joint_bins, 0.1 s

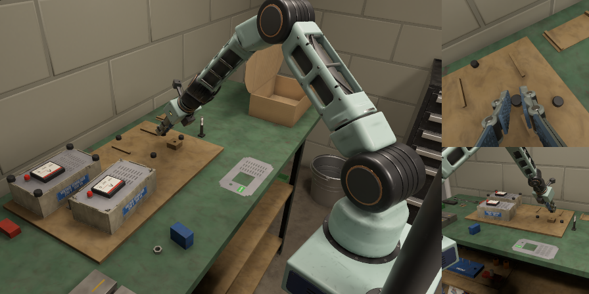R joints 14 50 7 89 50 2 120, 760 -94 78, 65 -1 -76, -2 -100 0, 18. Torso joints 398. Base. Camera -85 584 691, 55 -64 -53, -74 -67 5

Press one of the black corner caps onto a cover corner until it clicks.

124 120 131 141 131 120 130 0 128 128 128 128
